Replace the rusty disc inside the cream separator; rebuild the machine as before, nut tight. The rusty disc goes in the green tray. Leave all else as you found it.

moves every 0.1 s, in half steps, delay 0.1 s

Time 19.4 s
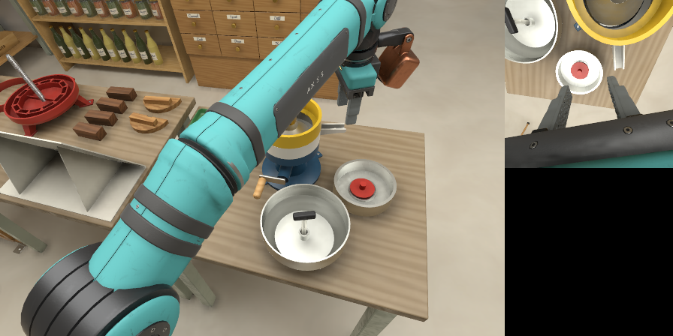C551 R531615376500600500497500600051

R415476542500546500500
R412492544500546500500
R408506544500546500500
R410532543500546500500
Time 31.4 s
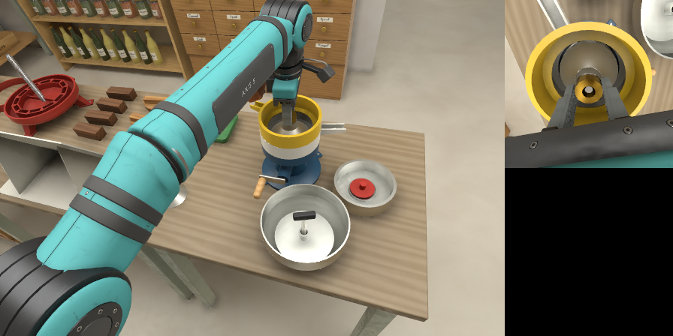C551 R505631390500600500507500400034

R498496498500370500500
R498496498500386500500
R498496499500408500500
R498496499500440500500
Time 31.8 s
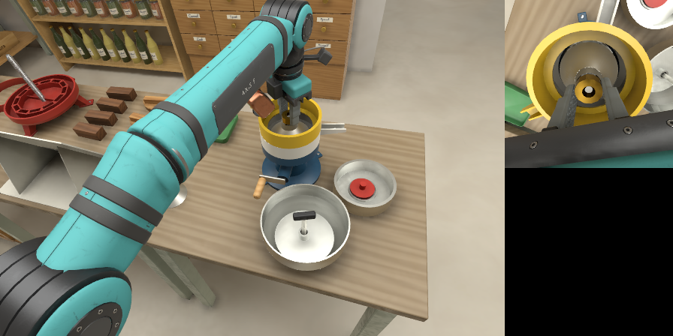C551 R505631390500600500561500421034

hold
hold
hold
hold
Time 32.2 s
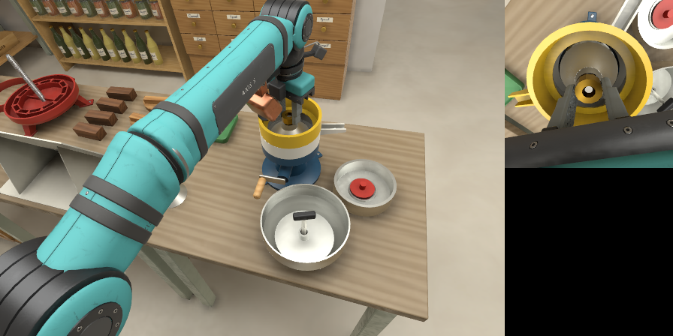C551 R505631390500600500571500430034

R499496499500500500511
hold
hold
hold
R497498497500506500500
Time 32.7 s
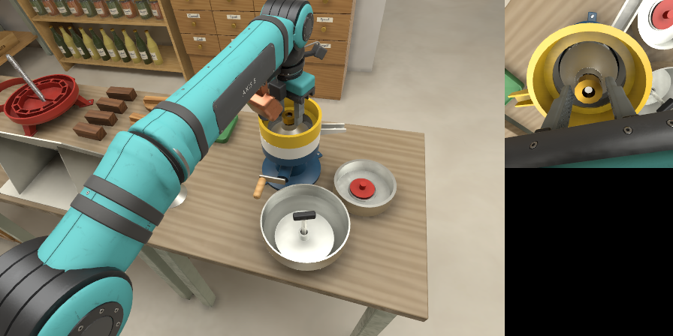C551 R505631390500600500571500430045

R497498497500526500500
R499498499500552500500
R497496500500584500500
R498496499500610500500
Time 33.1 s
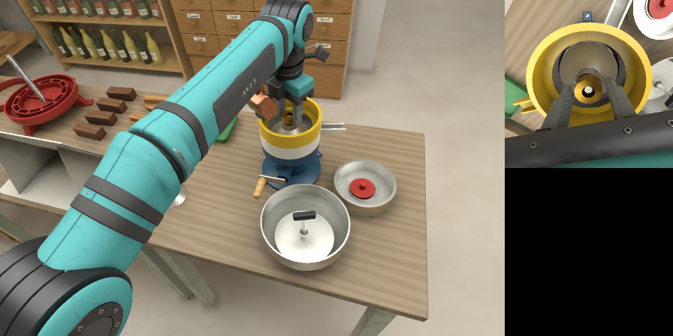C551 R505631390500600500545500411045

R497496498500626500500
R499498497500632500500
R498498498500632500500
R498498498500632500500
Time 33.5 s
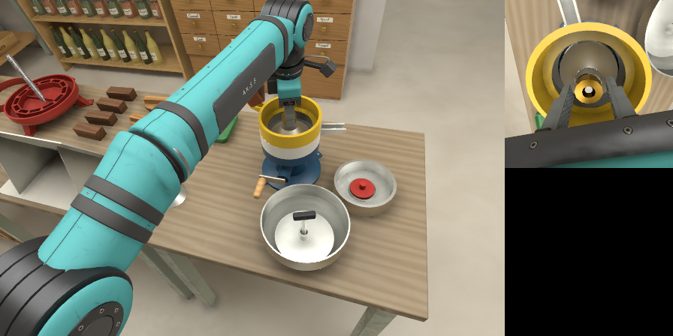C551 R505631390500600500480500402045

R498496498500632498500
R497496499499632498500
R497496499502634499500
R497498500501634499500
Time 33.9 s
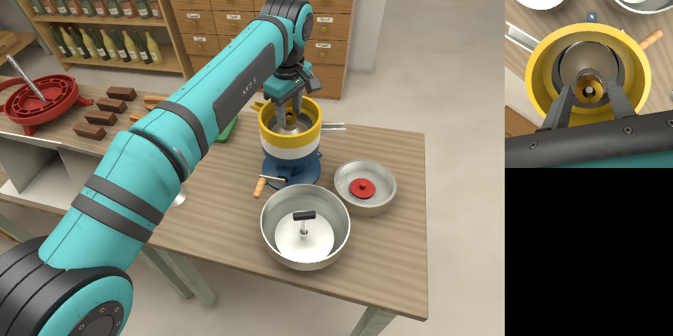C551 R505631390500600499417500444045

R497496498501634498500
R497496497500632500500
R498496498500632500500
R498496498500632500500
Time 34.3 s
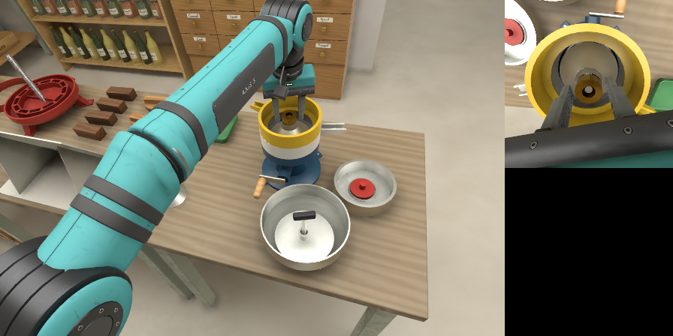C551 R505631390500600500402500518045

R498498498500632500500
R497498499500632500500
R497498499500632500500
R499496499500634497500
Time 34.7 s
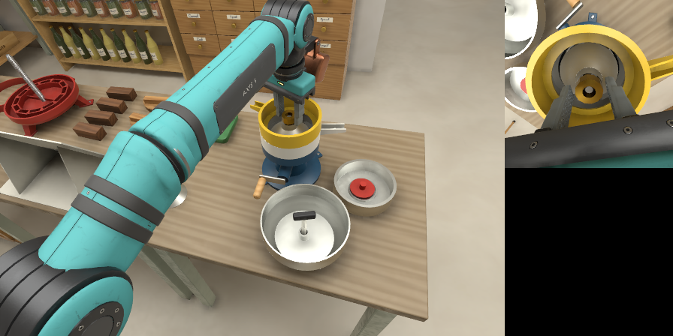C551 R505631390499600500442500582045

R498496499500634497500
R496496498500634500500
R496496499500632500500
R498498498500632500500
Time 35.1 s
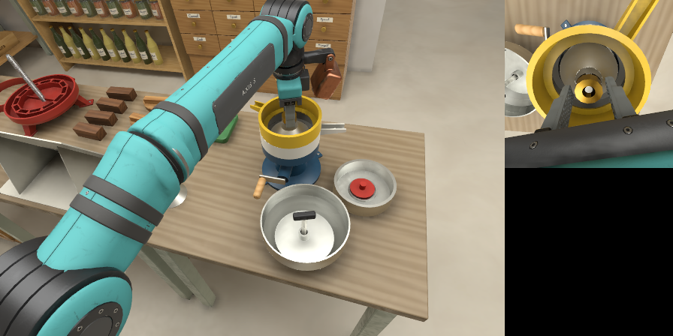C551 R505631390500600500517500599045

R498498498500632500500
R497498499500632500500
R499496498500632500500
R499496499500630500500
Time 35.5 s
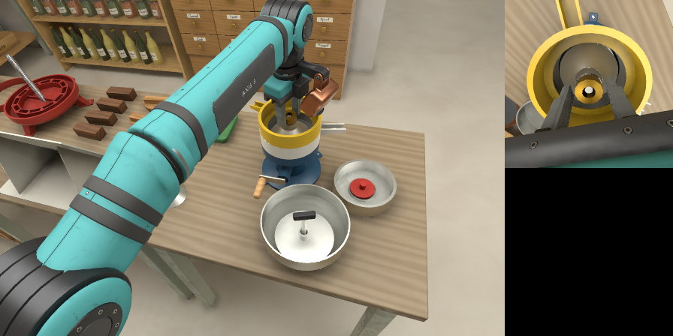C551 R505631390500600500581500559045

R498496499500616500500
R496496498500594500500
R497496497500560500500
hold
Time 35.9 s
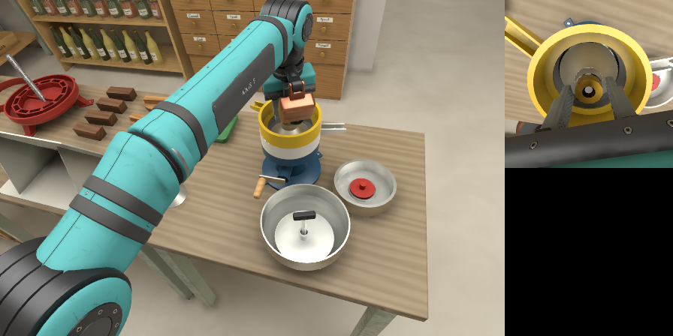C551 R505631390500600500600500502045

R498498498
hold
hold
hold
R498496498500500500460
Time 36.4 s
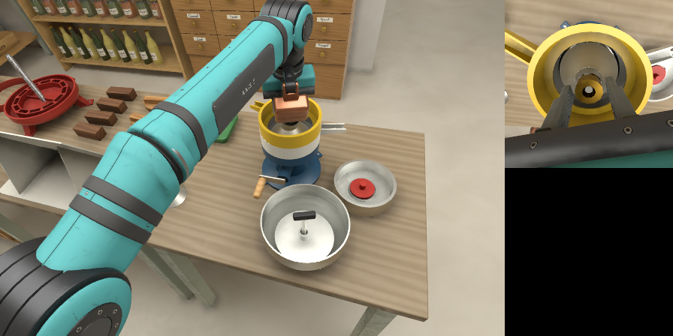C551 R505631390500600500600500500045

R498496498500500500460
R498496498500500500460
R498496498500500500490
R498496498500486500490
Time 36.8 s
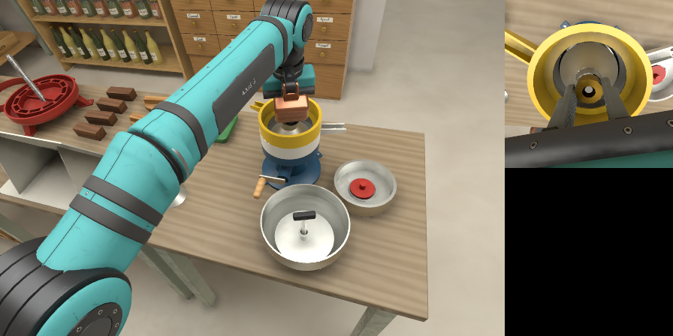C551 R505631390500600500600500500034

R498496498500462500490
R498496498500430500500
R498496498500402500500
R498496500500382500500
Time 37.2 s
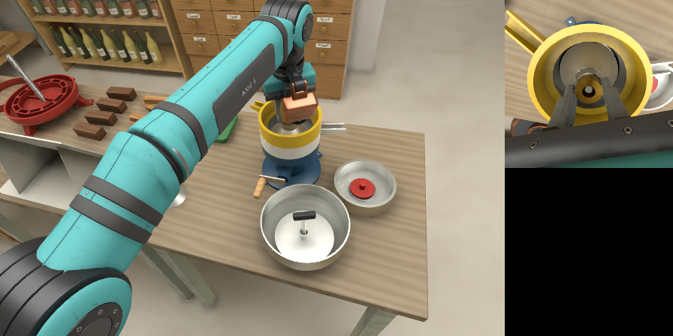C551 R505631390500600500591500541034

R498496499500372500500
R498496499500368500500
R498496499500366500500
R499496498500366500500
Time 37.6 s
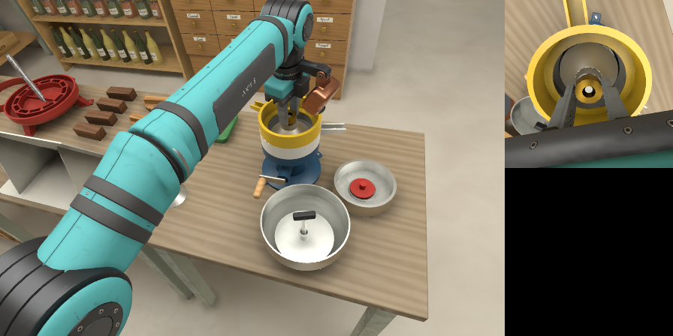C551 R505631390500600500546500589034

R497496499500368500500
R498496499500368500500
R498496498500368500500
R498496498500366500500
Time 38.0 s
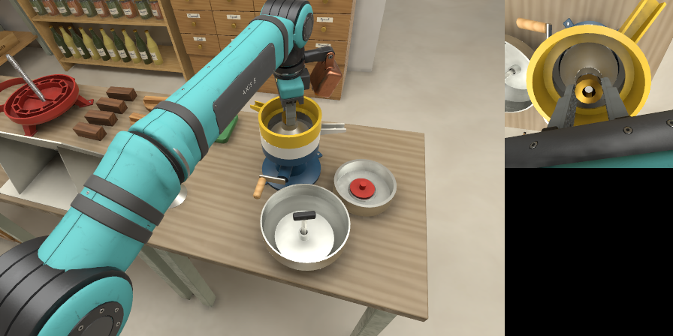C551 R505631390500600500471500596034

R499496498500366500500
R498496499500366500500
R497496497500368500500
R499496498500368500500
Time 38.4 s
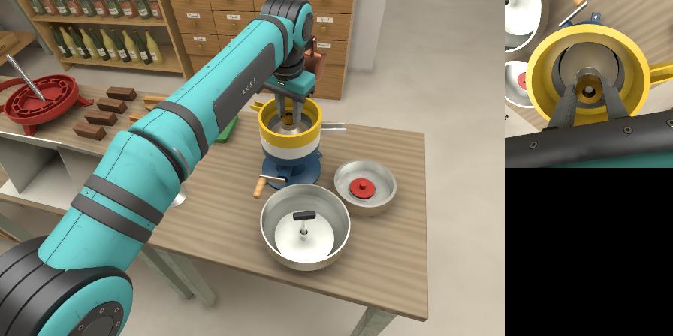C551 R505631390500600500412500547034

R497496499500368500500
R497496499500366500500
R498496498500366500500
R498496498500366500500
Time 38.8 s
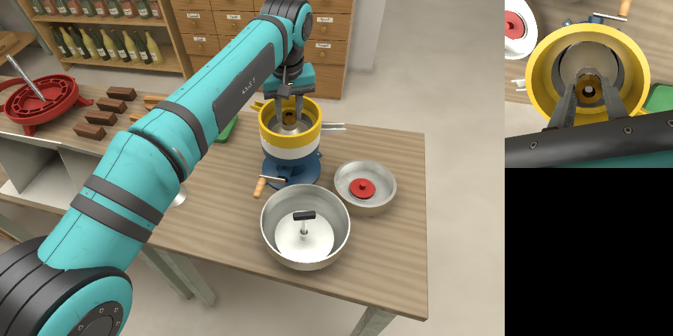C551 R505631390500600500404500472034

R499496498500368500500
R498496499500368500500
R498496499500368500500
R499496498500366500500
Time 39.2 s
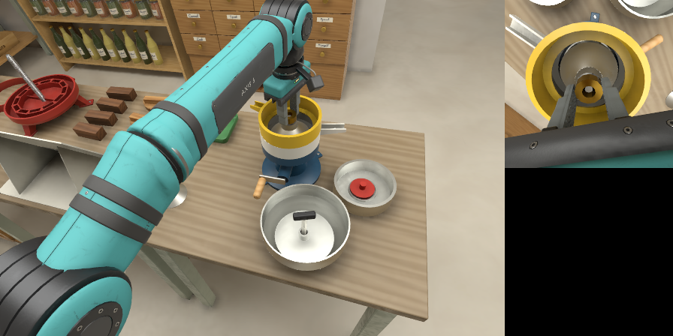C551 R505631390500600500451500413034

R499496498500366500500
R497496499500366500500
R498496498500368500500
R498496498500378500500
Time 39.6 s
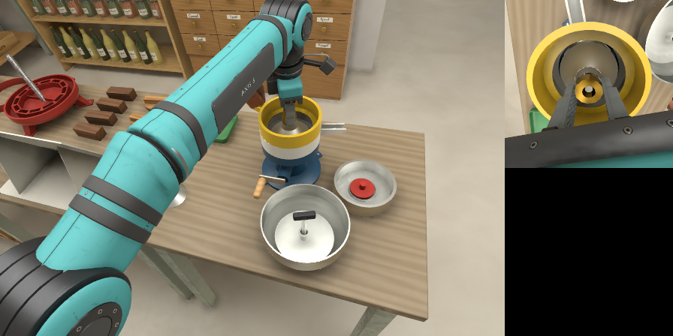C551 R505631390500600500526500404034

R499496498500394500500
R498498499500424500500
R498498499500456500500
hold
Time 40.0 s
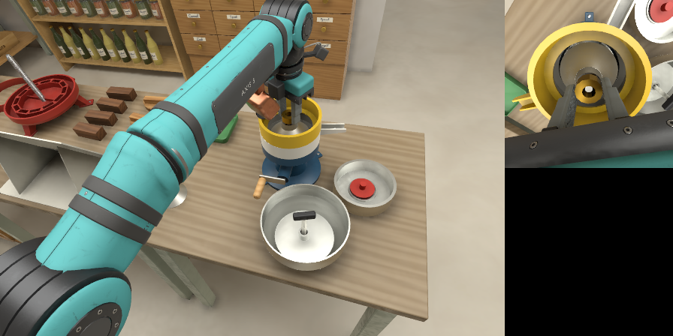C551 R505631390500600500569500428034

hold
hold
hold
R499498499500500500511
hold
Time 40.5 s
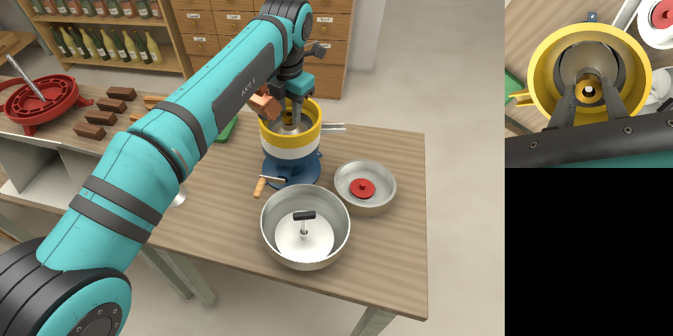C551 R505631390500600500571500430038

hold
hold
R497496497500514500500
R497496497500538500500
R499496499500570500500
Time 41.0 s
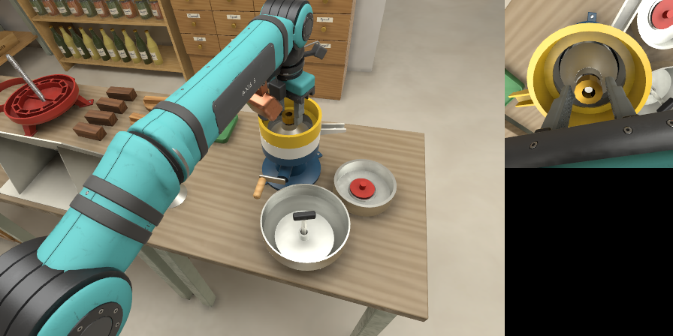C551 R505631390500600500568500427045

R498496499500598500500
R498496499500618500500
R496496498500628500500
R496496499500632500500
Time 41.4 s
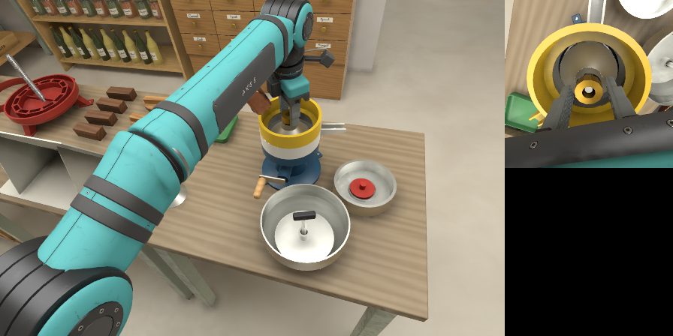C551 R505631390500600500519500402045

R496498498500634500500
R498498498500634500500
R498498499500632500500
R499496498502632499500
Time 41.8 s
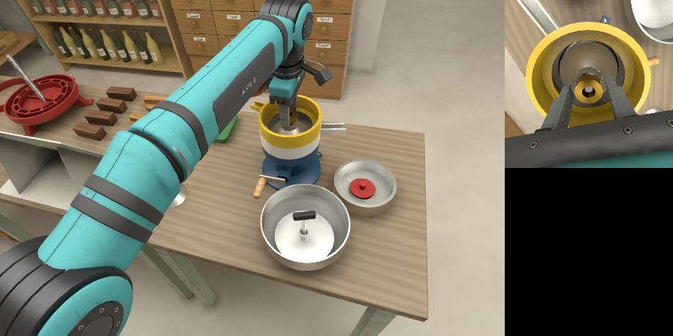C551 R505631390500600499444499417045

R499496498502632499500
R498496499501632498500
R496496498500632500500
R496498499500634500500
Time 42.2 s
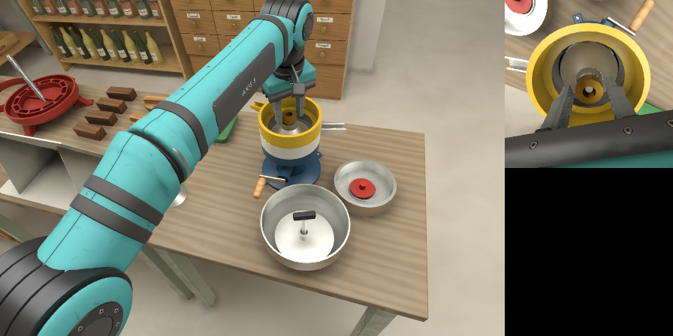C551 R505630390500600500402500479045

R498498498500634500500
R498498498500634500500
R498496499500632500500
R497496499499632498500
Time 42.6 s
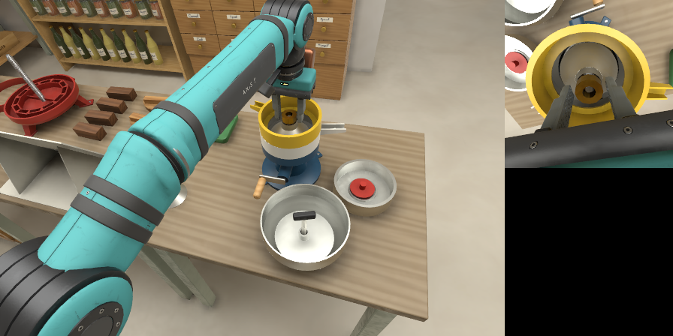C551 R505631390499600500416499554045

R499496498499632498500
R498496499498632499500
R497498498500632500500
R496498499500634500500
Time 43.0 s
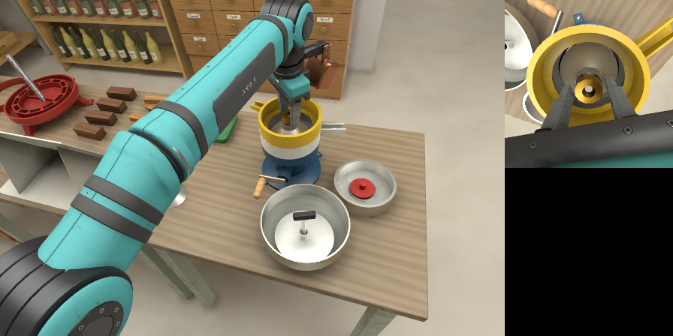C551 R505631390500600500478500597045

R496498498500634500500
R498496498500634500500
R499496498500632500500
R499496498499632498500
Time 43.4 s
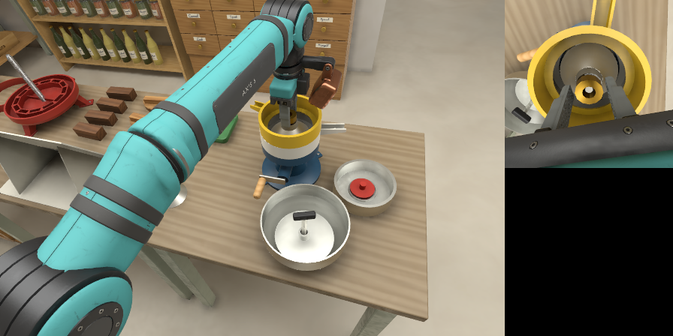C551 R505631390500600500553500585045

R499496498499632498500
R497496500500622500500
R497496498500606500500
R498498499500576500500
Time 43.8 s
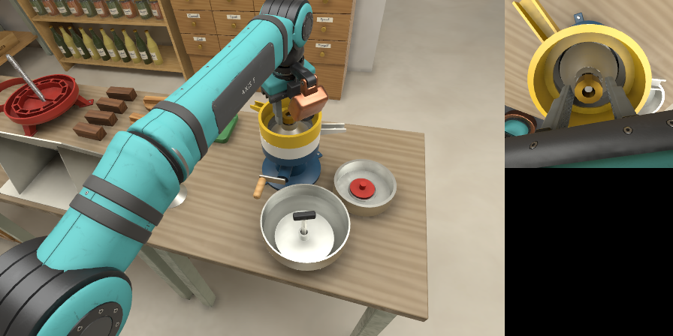C551 R505630390500600500598500520045

R498498498500544500500
hold
hold
hold
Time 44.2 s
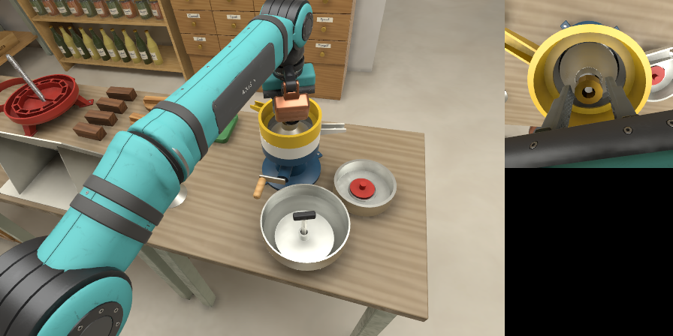C551 R505631390500600500600500500045

hold
R498496498500500500460
R496496498500500500460
R496496498500500500461
hold
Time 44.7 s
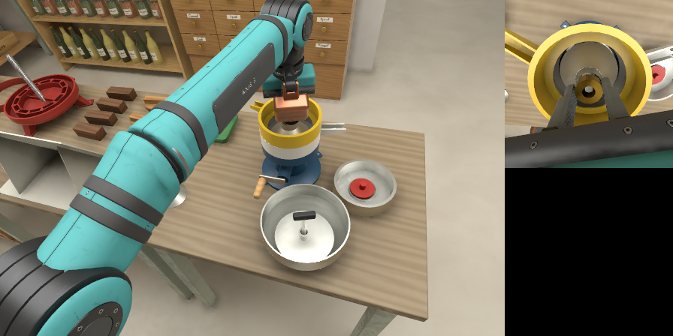C551 R505631390500600500600500500034

R498496498500486500500
R498496498500462500500
R498496498500430500500
R498496498500402500500
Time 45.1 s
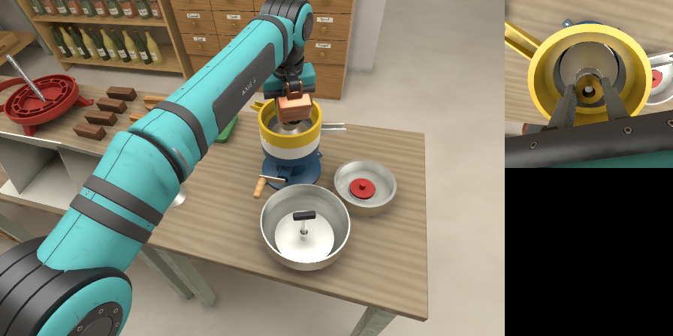C551 R505631390500600500598500518034

R498496498500382500500
R498496499500372500500
R498496499500368500500
R498496499500366500500
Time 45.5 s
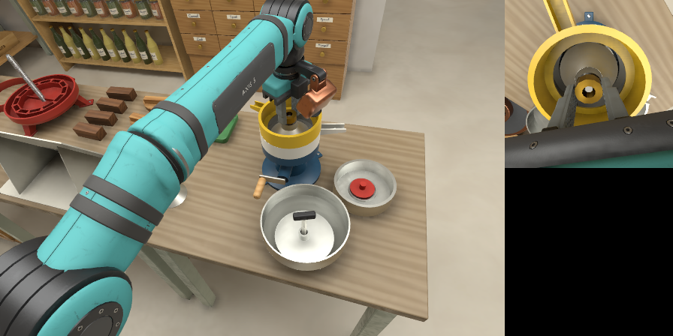C551 R505631390500600500554500584034

R499494498500366500500
R497494499500368500500
R498494499500368500500
R498494498500368500500
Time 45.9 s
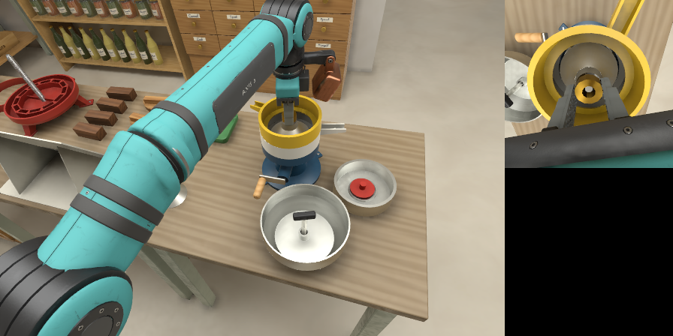C551 R505630390500600500480500598034

R498494498500366500500
R499494498500366500500
R498494499500366500500
R498494499500368500500
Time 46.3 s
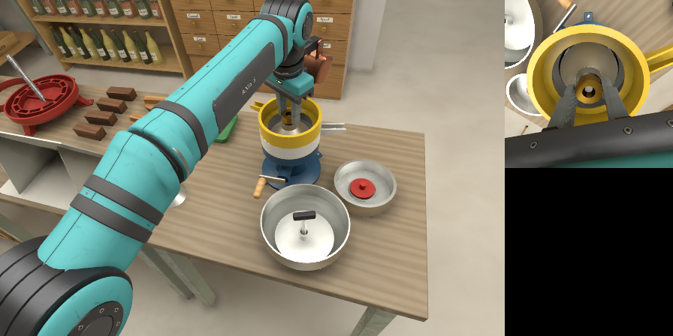C551 R505630390500600500423500563034

R499494498500368500500
R497494499500368500500
R497494499500366500500
R498492498500366500500
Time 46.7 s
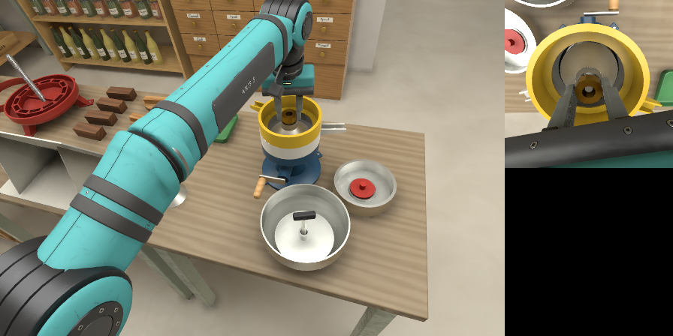C551 R505630390500600500400500491034

R498492498500366500500
R499492498500368500500
R498496499500368500500
R498496499500368500500
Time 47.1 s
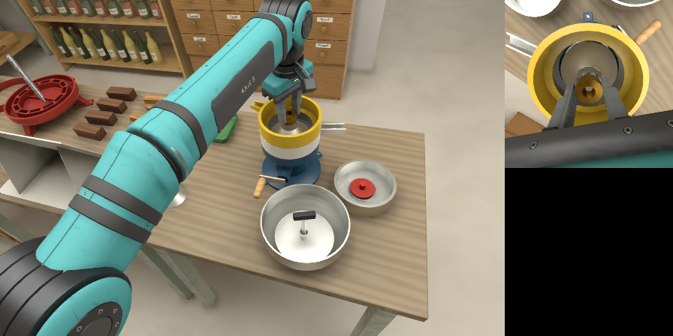C551 R505630390500600500435500424034

R497496500500368500500
R496496497500368500500
R497496499498366501500
R498496498498366500500
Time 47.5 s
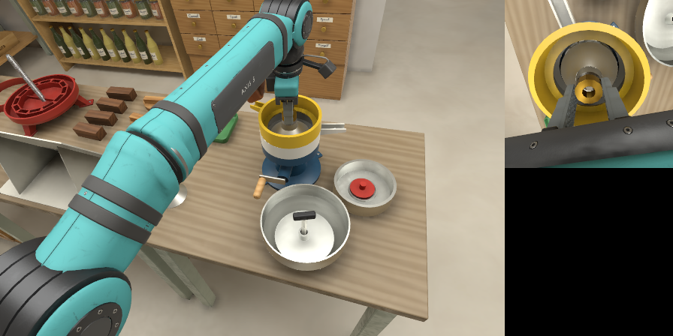C551 R505630390500600500517500401034

R498496498500376500500
R499496498500394500500
R497496496500424500500
R498496499500458500500
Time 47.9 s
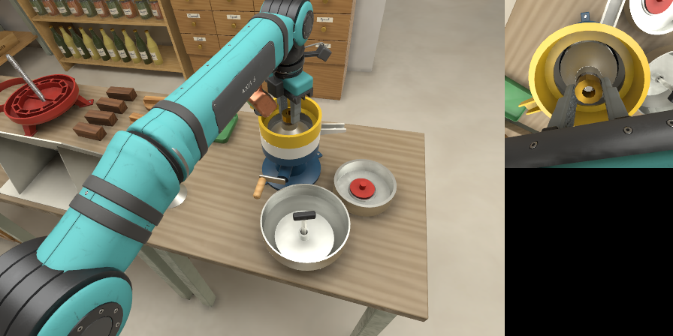C551 R505630390500600500566500424034

hold
hold
hold
hold
R497484497
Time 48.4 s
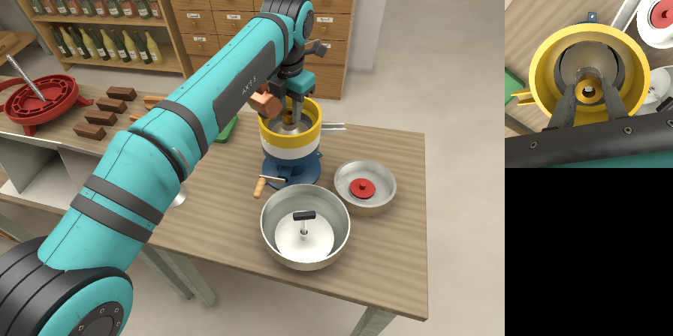C551 R505630390500600500571500429034

R496466499
R489436497500508500500
R477412497500518500500
R449410495500530500500
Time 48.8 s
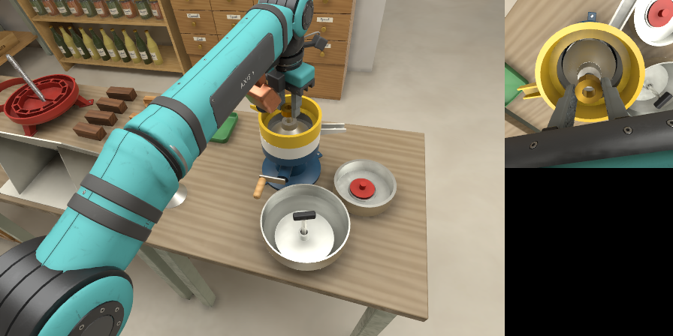C551 R504621390500600500568500427034

R423424492500540500500
R401456490500544500500
R396482489500546500500
R397510491500546500500
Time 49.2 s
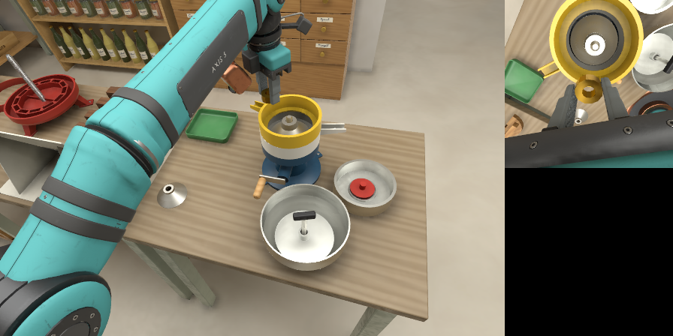C551 R490612389500600500548500412034

R403526494500546500500
R410540495500546500500
R418548496500546500500
R425558498500546500500
